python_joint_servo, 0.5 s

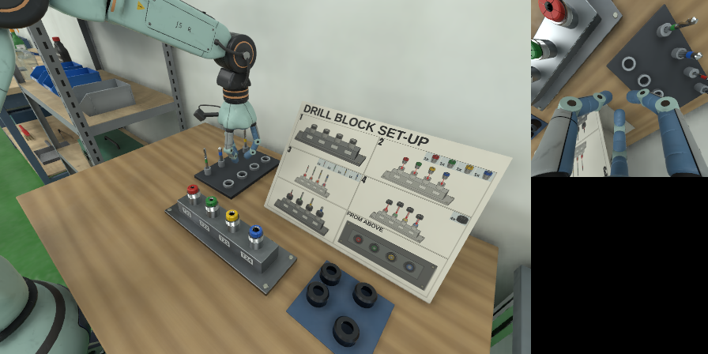R joints 10 20 85 2 66 -28, 502 -90 132, -1 0 -100, 96 29 -1, 25, tips 0 -21 146, 18 10 146, -18 10 146. Torso joints 226. Base. Camera 107 -513 481, 62 51 -59, 65 -76 1
arm.servo_j([0.179, 0.349, 1.490, 0.032, 1.143, -0.482])
arm.gripper.move(0.025)
arm.move_thumb(0.000, -0.021, 0.146)
arm.move_index(0.018, 0.010, 0.146)
arm.move_middle(-0.018, 0.010, 0.146)
torso.move(0.226)
base.move(0.000, 0.000, 0.000)

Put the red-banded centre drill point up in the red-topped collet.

arm.servo_j([-0.020, 0.545, 1.132, -0.002, 1.299, -0.363])
arm.gripper.move(0.022)
arm.move_thumb(0.000, -0.019, 0.146)
arm.move_index(0.017, 0.010, 0.146)
arm.move_middle(-0.017, 0.010, 0.146)
